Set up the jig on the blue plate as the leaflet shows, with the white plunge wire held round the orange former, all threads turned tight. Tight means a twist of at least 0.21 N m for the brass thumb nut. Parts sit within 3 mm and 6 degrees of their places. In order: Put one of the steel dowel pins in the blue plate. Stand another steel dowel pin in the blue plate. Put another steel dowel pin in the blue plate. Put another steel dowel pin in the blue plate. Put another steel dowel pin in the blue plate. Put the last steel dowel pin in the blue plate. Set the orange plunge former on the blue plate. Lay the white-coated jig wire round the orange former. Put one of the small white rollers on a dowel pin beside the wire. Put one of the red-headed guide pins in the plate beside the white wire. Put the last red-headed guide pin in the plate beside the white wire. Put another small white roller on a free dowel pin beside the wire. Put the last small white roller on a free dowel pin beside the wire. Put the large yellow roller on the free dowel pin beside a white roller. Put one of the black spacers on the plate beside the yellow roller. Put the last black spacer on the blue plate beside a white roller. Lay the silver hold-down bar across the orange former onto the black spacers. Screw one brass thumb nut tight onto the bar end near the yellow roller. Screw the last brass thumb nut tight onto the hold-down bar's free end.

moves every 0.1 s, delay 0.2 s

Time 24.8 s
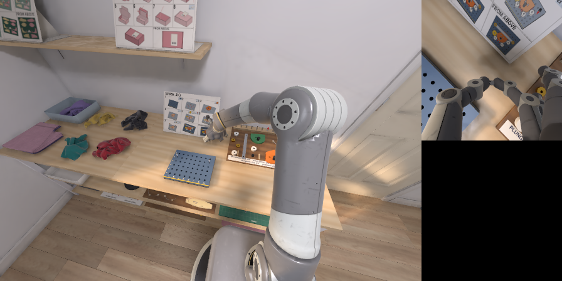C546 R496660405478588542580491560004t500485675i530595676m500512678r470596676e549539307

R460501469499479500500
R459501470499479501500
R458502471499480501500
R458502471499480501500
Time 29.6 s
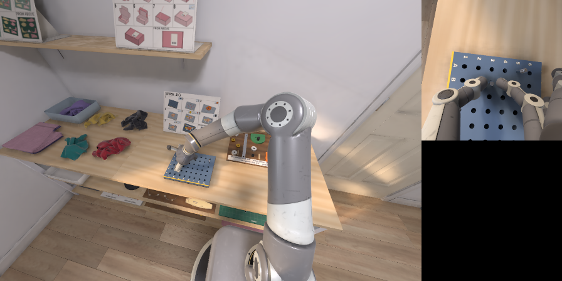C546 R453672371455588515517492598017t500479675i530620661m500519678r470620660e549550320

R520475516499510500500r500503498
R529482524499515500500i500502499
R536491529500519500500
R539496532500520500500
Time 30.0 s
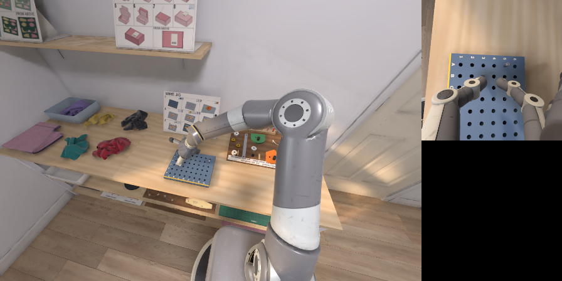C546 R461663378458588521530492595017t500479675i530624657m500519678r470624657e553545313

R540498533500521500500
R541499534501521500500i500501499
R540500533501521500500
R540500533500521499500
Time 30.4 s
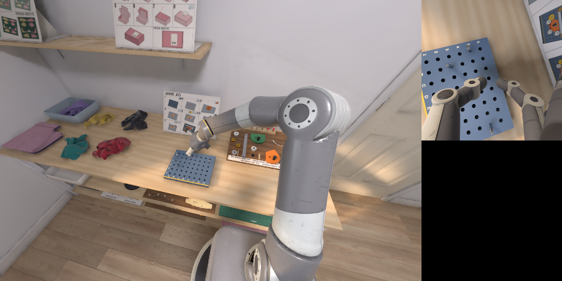C546 R481662395467588534562493578017t500479675i530623658m500519678r470624658e552541309

R540499533500521499500e491499500
R540499533501521499500e491501502
R541500534501522499500
R540500534500522500500
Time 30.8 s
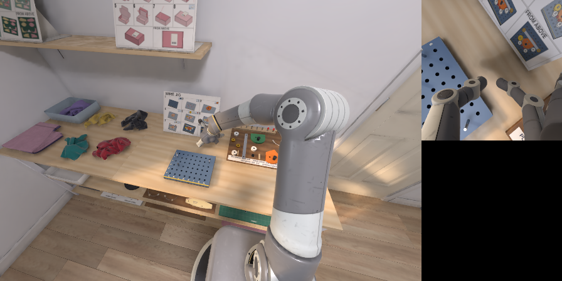C546 R499662410480588543584493554017t500479675i530623658m500519678r470624658e549541309

R539499533500521500500
R540499533501521499500
R540499534501521499500
R540500534501521499500
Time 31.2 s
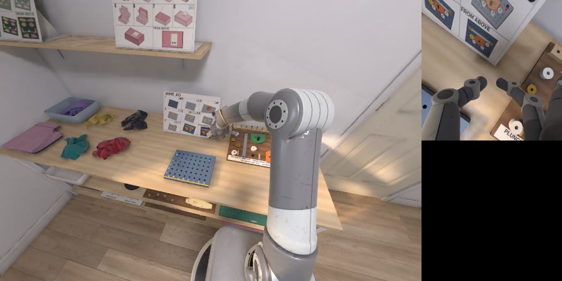C546 R517662425495588547597493524017t500479675i530623658m500519678r470624658e545544313

R541500534500521499500
R539499534500521499500
R539500535501522499500
R540500535501521499500e496527524
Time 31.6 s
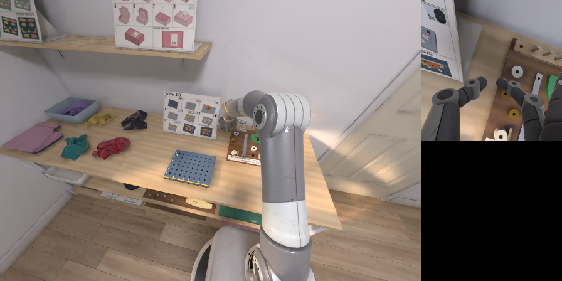C546 R536661440510588546599493492017t500479675i530623658m500519678r470624658e541552321

R540500535501521499500
R540502533500521500500
R535505531500519500500
R529512525501515499500
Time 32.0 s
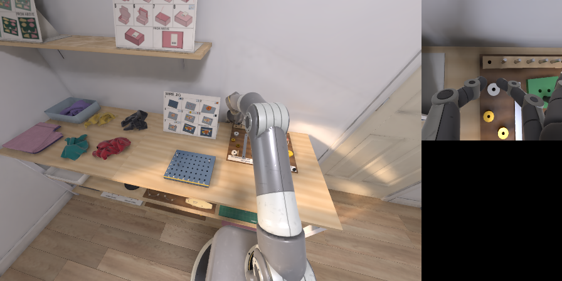C546 R551662453523589540593493464017t500479675i530623658m500519678r470624658e540566333

R518520516501509499500
R509518508501505499500
R503508503
hold
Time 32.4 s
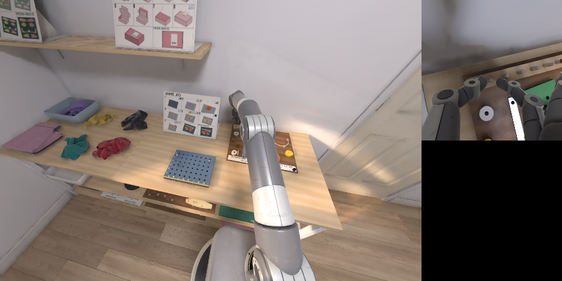C546 R561669461530588536586492449017t500479675i530623658m500519678r470624658e540581340

hold
hold
R500504501
R500508501
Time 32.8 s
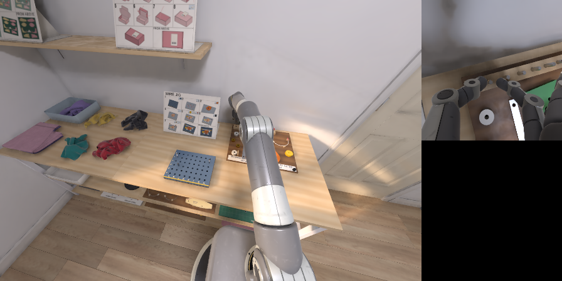C546 R561669461530588537585492449017t500479675i530623658m500519678r470624658e540581341

R500511500
R500510500
R500507499
R501505500t500503501m500495500
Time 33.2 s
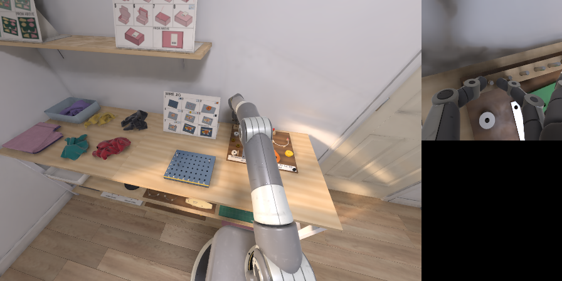C546 R561673461530588537585492449017t500479675i530623658m500519678r470624658e540583341

Rt500504501
R500500500t500504500m500494500
Rt500506500m500494500
Rt500506500m500494500
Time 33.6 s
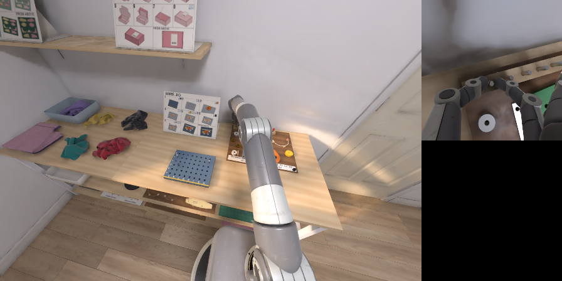C546 R561674461530588537585492449009t500482676i530623658m500514678r470624658e540584342

Rt500502499m500497498
Rt500504498i500499500m500491496r500499501
Rt500508496i500495504m500486493r500495504
Rt500509496i500492506m500485493r500491507
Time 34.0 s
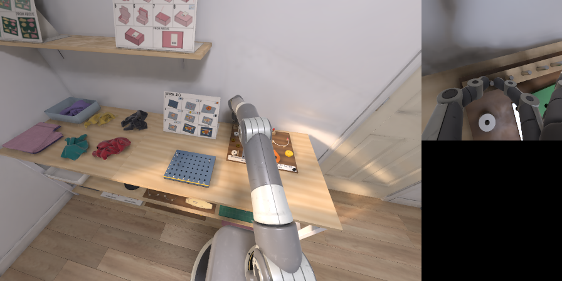C546 R561674461530588537585492449006t500483676i530622659m500513678r470624658e540584342

Rt500510496i500493505m500485493r500492506
R500497500i500496503r500492506
R500485500i500499501m500485494r500492505
R498472498500499500500r500492505
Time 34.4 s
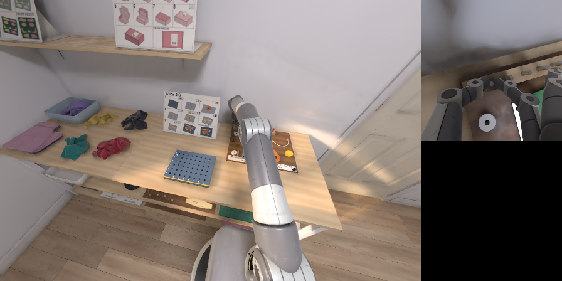C546 R561674461530588537585492449004t500484676i530608670m500512678r470614666e540583341

R490469489500494500500i500500499r500492505
R480475479500488500500r500492505
R471484470500483500500i500499500r500492505
R465492465499481500500i500493504r500494503e504456470
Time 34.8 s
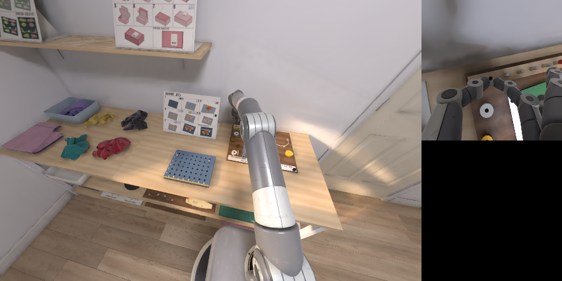C546 R555661455525588541591492460004t500484676i530607670m500512678r470603673e539571335

R463498463499479500500
R463500462499478500500i500493504r500498501
R462501461499478501500i500496502r500497501
R461501462499478501500
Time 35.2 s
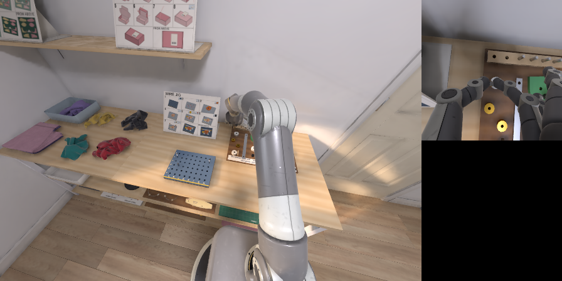C546 R540660441514588546599491488004t500484676i530601674m500512678r470598675e541553322

R462501462499478501500
R462501462499478500500i500498501r500499500
R463501463499478500500
R462502463499478501500
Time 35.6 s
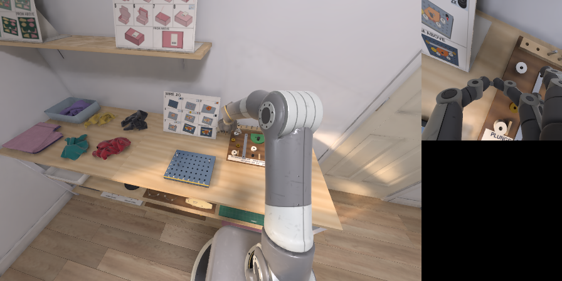C546 R522660424497588548597491521004t500484676i530598675m500512678r470595676e544543312

R463501463499478501500
R462501463499478501500e518494490
R462501463499478501500e518497493
R462501464499478501500e517498496
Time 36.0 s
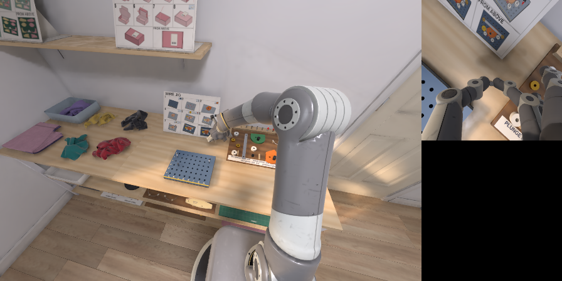C546 R505661407482588544584491553004t500484676i530597676m500512678r470594676e549539306

R462501464499478501500e516500499
R462502463499478501500e516503501
R461501463499478501500e514505504
R461500464499478500500e512506507
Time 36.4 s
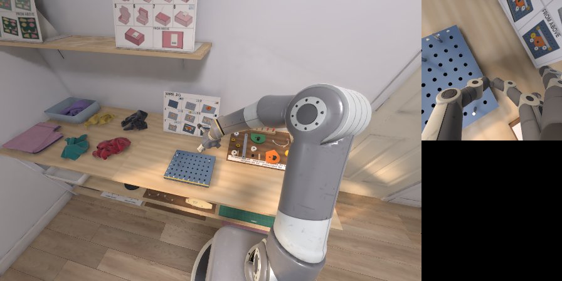C546 R485661388466588534559491581004t500484676i530597676m500512678r470594676e555538304

R461501464499478500500
R462502465499478501500
R463504466499479501500
R467508469499481501500
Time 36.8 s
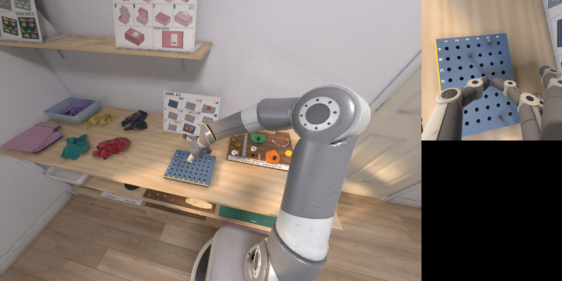C546 R468662372457588521528491595004t500484676i530597676m500512678r470594676e558540307

R475515478500486501500
R486520487500492500500
R494514494499497500500
hold
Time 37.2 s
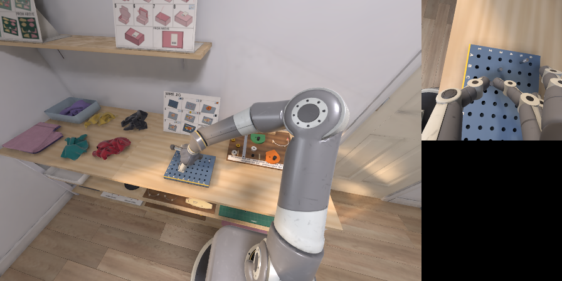C546 R459668363455588513511491599004t500484676i530597676m500512678r470594676e556545314

hold
hold
R499501500
R499502501
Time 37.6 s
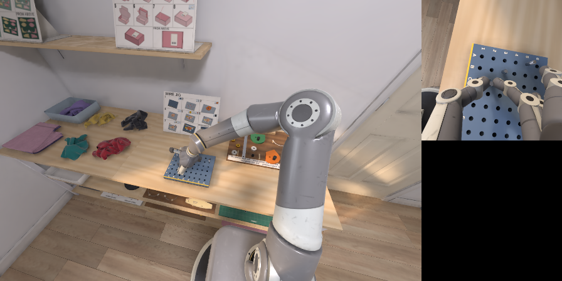C546 R458669363454588512511492599004t500484676i530597676m500512678r470594676e556546315

R499502501
R500503500501500501500
R501506500
R501508500500500500500
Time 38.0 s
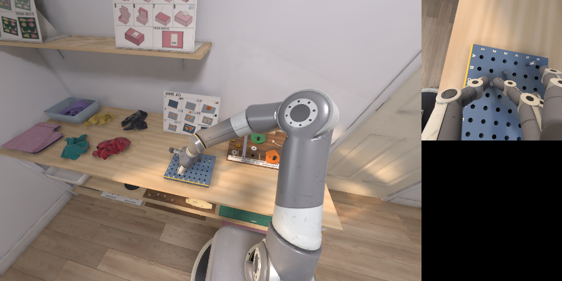C546 R458670363454588512511492599004t500484676i530597676m500512678r470594676e555547315

R500511500
R499511500
R500507500
Ri500499500
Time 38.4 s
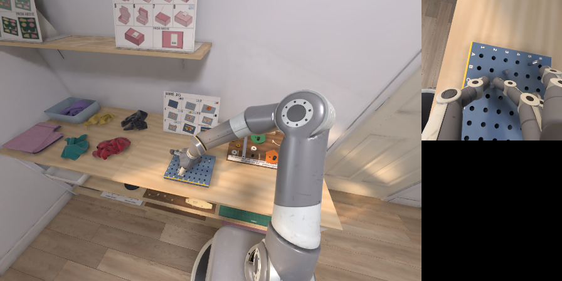C546 R458674363454588512511492599000t500487675i530597676m500506676r470594676e554548317

Rm500490496
Rt500502501i500528481m500500502r500530481
R500498500
R500489500499500497500t500503501m500500501r500523484
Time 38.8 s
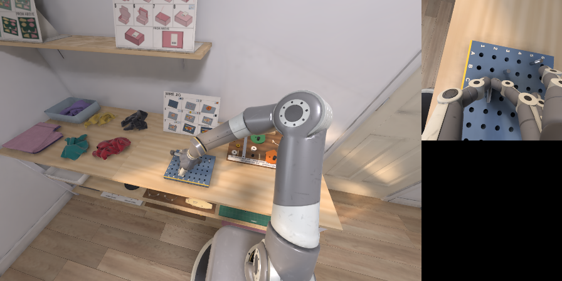C546 R458674363454588512511492599000t500487675i530603672m500507677r470602673e554548317

R499481500498501492500t500501499m500498499e491490489
R498485500496503485500t500503499i500498502m500494498r500498502e475491491
R497494501495504479500i500493506r500493506e459495496
R496498502494505476500e451502502
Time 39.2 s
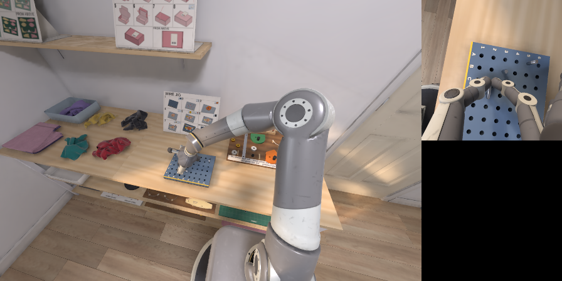C546 R458669363469595509513494599000t500487676i530623659m500507678r470623659e549545314

R496497502493506474500i500495504e449511506
R498497501494505480500i500496503r500496503e460512506
R498499500497502490500i500496503
Ri500496503r500497502
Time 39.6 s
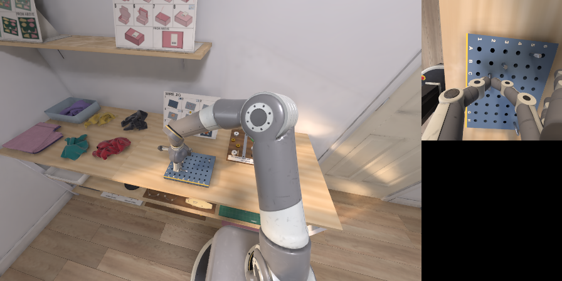C546 R458668363498600502518499598000t500487676i530616664m500507678r470617664e531548316

R501501499t500503498i500497502r500497502
Rm500496498r500497502
R500500500t500498501m500501501r500499500
Rt500476508i500504497m500523506r500503497
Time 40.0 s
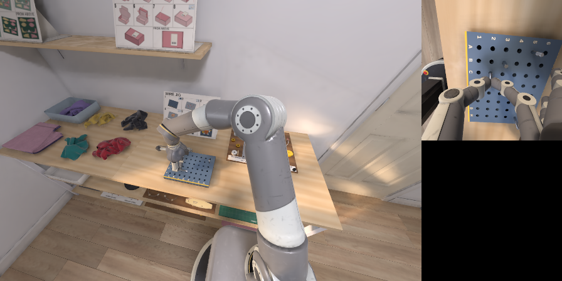C546 R457668363500600501518499598000t500487676i530612667m500507678r470612667e529549316

Rt500455509i500509493m500551507r500509493
Rt500436502i500511491m500561503r500510493
Rt500444495i500509493m500559495r500508494
Rt500464493m500538492r500505496
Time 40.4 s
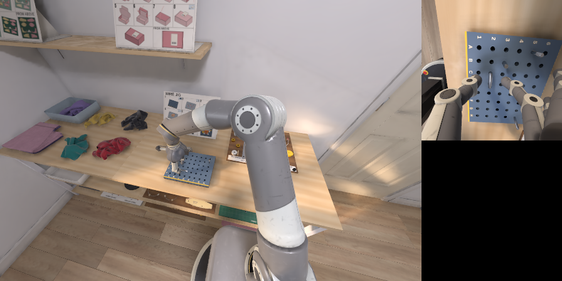C546 R457668363500600501518499598080t500448685i530619661m500552686r470620661e528549316

Rt500479493m500521494
Rt500488495
Rt500494497m500502499r500501499
R501497500500494500500t500505498m500491499
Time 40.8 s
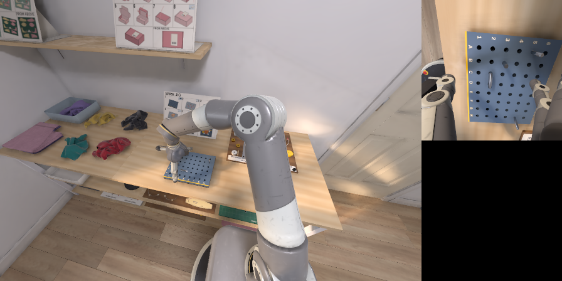C546 R457668363500600501518499598152t500410677i530625657m500590679r470625657e528549316

R502491500500485500500t500510499m500488499
R502490499500477500500t500510499m500490499
R503495499500473500500t500509499m500489499
R503499499500471500500t500507500m500488500
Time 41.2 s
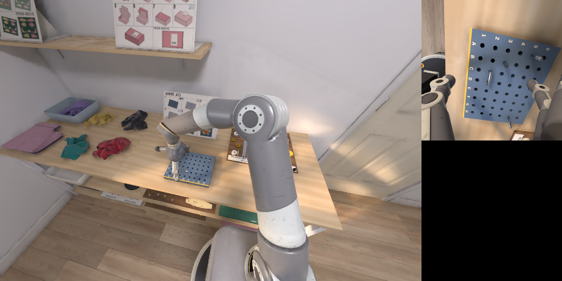C546 R458665363500600502497498600136t500419676i530625657m500578678r470625657e530548316

R503500499500471500500t500506500m500488500
R503500499500471500500t500506499m500487500e510505507
R503500499499471500500t500507499m500488500
R503500500499471500500t500508500m500488500
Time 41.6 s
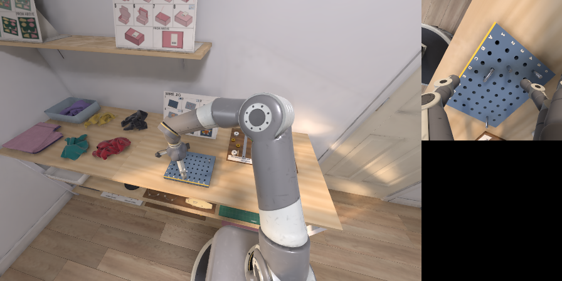C546 R459665363499600502454498589113t500427676i530625657m500563678r470625657e534549318

R503499500500471500500t500509500m500488500
R502500499500471500500t500509500m500488496
R503500499500471500500t500510500m500488490
R502500499500471500500t500510500m500487483
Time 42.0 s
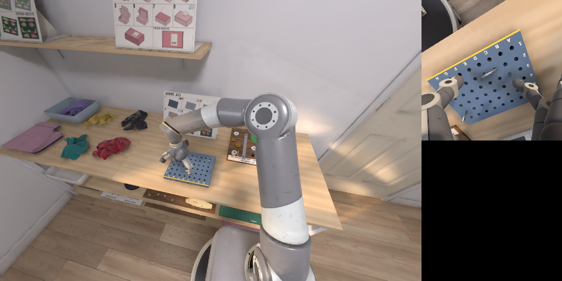C546 R460665363499600501419499559089t500436676i530625657m500548677r470625657e538550320

R503499499500471500500t500510500m500488487
R503499499500471500500t500510500m500489493e509505506
R503500499500471500500t500511494m500490498
R503500500500471500500t500512489m500494499
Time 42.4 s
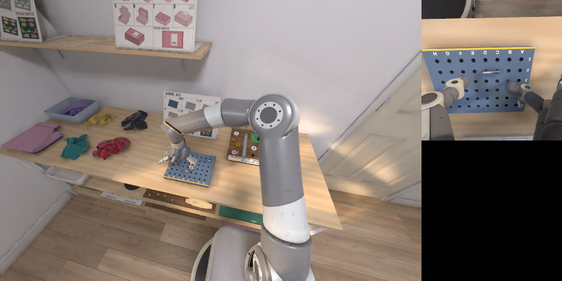C546 R461665362499600500402499517061t500447676i530625657m500532661r470625657e541552321

R502499499500471500500t500512485m500494500
R503500499500471500500t500512487m500495500
R503500499500471500500t500510492
R502500499500471500500t500507497
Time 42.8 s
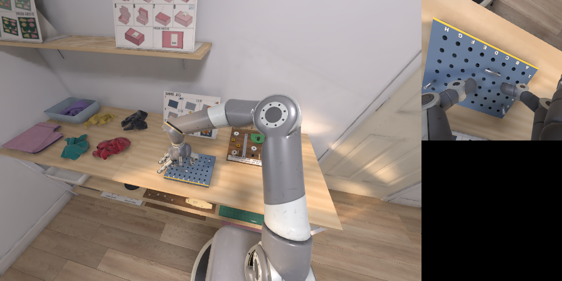C546 R463665362498600500404498472037t500464661i530625657m500523661r470625657e544554323

R503500500500471499500t500505500e506506505
R503500500500471500500t500505501
R503500499500471500500t500503500m500499499
R502499499500471500500t500504499i500498501m500496498r500498502
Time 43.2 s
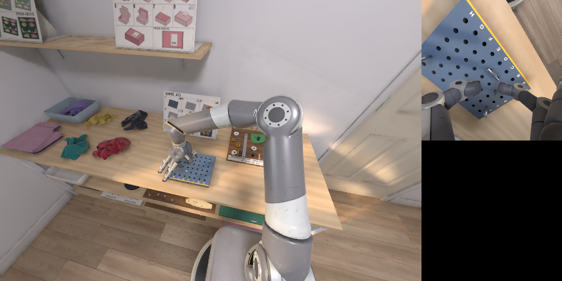C546 R464665361499600499430498429026t500472658i530625657m500521660r470625657e547556325

R502499499500471500500t500504500i500500499m500501500r500500499
R503500499500471500500t500502499i500499500m500498499r500499500
R503501499500473500500t500502500i500502499m500502501r500501499
R502502500500481500500r500503497e503506504
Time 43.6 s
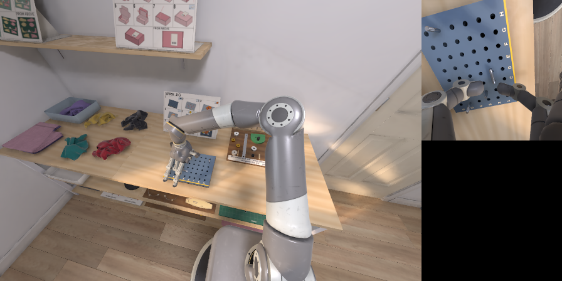C546 R465665361499600499463498407022t500475658i530623658m500520659r470621660e549557326

R501504500500492500500r500503497
R500504500r500505496
R500503500
R500503500r500505496
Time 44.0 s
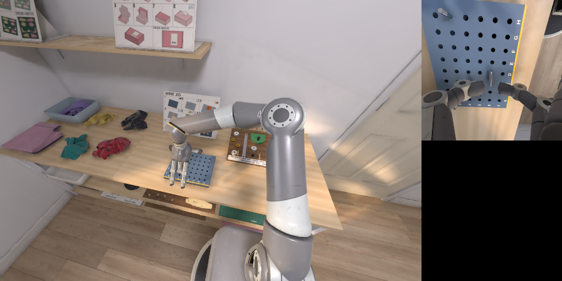C546 R465666361499600499480498402022t500476658i530625657m500521660r470620661e550558327

R500504500
R500504500
R500503500
R500503500
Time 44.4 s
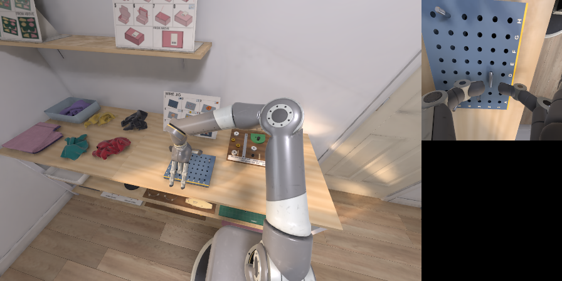C546 R465668361500600499480499402022t500476658i530625657m500521660r470625657e550559328

R500504500
R500504500
R500504499
R500503499
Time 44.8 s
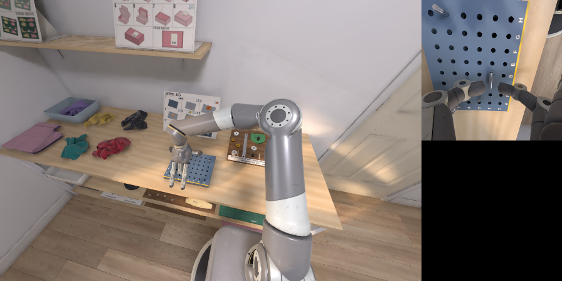C546 R465669361500600499480499402022t500476658i530625657m500521660r470625657e549560328

R500503500
R500504500
R500504500
R500503500
